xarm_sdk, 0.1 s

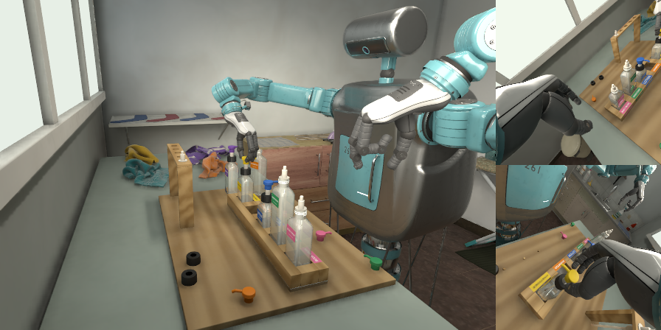R 439 -154 198, -1 0 -100, -21 98 0, 31, tips 16 23 124, 25 69 125, 7 69 125. L 386 347 312, -6 -20 -98, -95 30 0, 25, tips 15 -19 124, 15 -74 125, 7 -44 74. Base. Camera 749 745 447, -32 -90 -28, -94 33 2
right.set_servo_cartesian([439.2, -154.1, 197.7, 180.0, -0.3, -168.1])
right.set_gripper_position(276)
right.move_thumb(15.7, 22.6, 124.3)
right.move_index(24.8, 69.0, 125.3)
right.move_middle(7.0, 68.8, 125.0)
left.set_servo_cartesian([386.3, 347.0, 312.0, -179.9, -11.9, -107.6])
left.set_gripper_position(225)
left.move_thumb(14.8, -18.7, 124.1)
left.move_index(14.9, -74.5, 125.2)
left.move_middle(6.6, -43.7, 74.2)
base.move(0.0, 0.0, 0.0)

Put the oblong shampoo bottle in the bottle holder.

right.set_servo_cartesian([439.3, -154.1, 197.6, 180.0, -0.3, -168.1])
right.set_gripper_position(333)
right.move_thumb(15.7, 19.7, 124.3)
right.move_index(24.3, 73.4, 125.2)
right.move_middle(7.0, 73.3, 125.0)
left.set_servo_cartesian([386.3, 346.9, 312.1, -179.9, -11.9, -107.6])
left.set_gripper_position(223)
left.move_thumb(14.6, -18.5, 124.1)
left.move_index(14.8, -74.3, 124.9)
left.move_middle(6.6, -43.9, 73.6)
base.move(0.0, 0.1, 0.0)
